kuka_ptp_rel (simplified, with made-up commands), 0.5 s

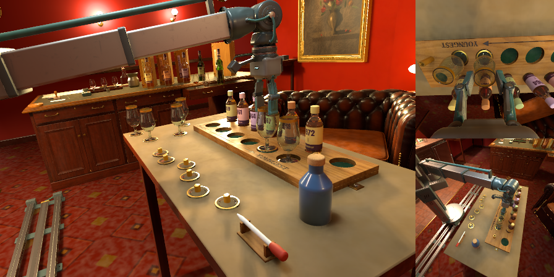R joints 64 97 220 210 0 -97 -11, 433 -796 141, 0 0 -100, 80 60 0, 45. Torso joints 575. Base. Camera -310 -791 309, 93 21 -31, 19 -98 -9

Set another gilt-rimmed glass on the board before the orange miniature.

PTP_REL {A1 0.03, A2 -0.68, A3 -0.5, A4 -0.5, A5 0.00, A6 0.68, A7 -0.02}
GRIP(36.4)
